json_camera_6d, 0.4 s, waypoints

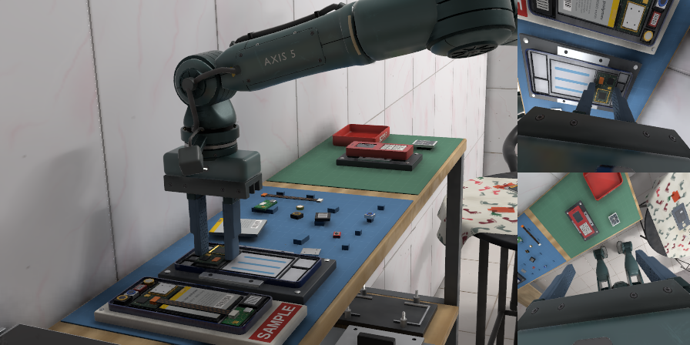R 305 -296 1323, 4 96 28, 67 -24 71, 110. L -52 92 944, 4 96 27, -91 -8 41, 31. Camera 382, -4 -96 -28
{"right": {"position": [0.305, -0.296, 1.323], "rotation": [-0.745, -0.155, 0.648, 0.665, -0.237, 0.708], "gripper": 0.110}, "left": {"position": [-0.052, 0.092, 0.944], "rotation": [-0.418, 0.260, -0.871, -0.908, -0.079, 0.412], "gripper": 0.031}}

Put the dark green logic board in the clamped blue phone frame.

{"right": {"position": [0.306, -0.296, 1.323], "rotation": [-0.745, -0.155, 0.649, 0.665, -0.237, 0.708], "gripper": 0.110}, "left": {"position": [-0.052, 0.093, 0.944], "rotation": [-0.417, 0.260, -0.871, -0.908, -0.079, 0.412], "gripper": 0.046}}
